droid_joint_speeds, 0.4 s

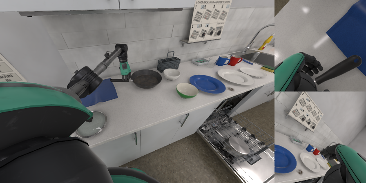R joints 43 36 -17 93 39 -49 5, 673 -260 1172, 58 11 -81, 79 19 59, 96, tips 15 -12 123, 22 106 124, 3 106 126, -13 106 122, -28 104 102. L joints 64 44 -33 47 53 -102 -137, 546 520 1015, 34 44 -83, 49 67 56, 48, tips 15 -15 124, 21 -78 125, 4 -78 125, -12 -79 121, -27 -81 109. Torso joints 353. Base. Head 35 40. Camera 84 48 1418, 61 44 -66, 57 -82 -2

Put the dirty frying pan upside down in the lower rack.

[0.00, 0.00, 0.00, 0.00, 0.00, 0.00, 0.00, 0.00, 0.000, 0.000, 0.000, 0.000, 0.000, 0.000, 0.000, 0.000, 0.000, 0.000, 0.000, 0.000, 0.000, 0.000, 0.000, 0.08, -0.20, -0.06, -0.57, -0.10, 0.35, -0.22, 0.50, 0.000, 0.000, 0.000, 0.000, 0.000, 0.000, 0.000, 0.000, 0.000, 0.000, 0.000, 0.000, 0.000, 0.000, 0.000, 0.000, 0.000, 0.000, 0.000, 0.00, 0.00]
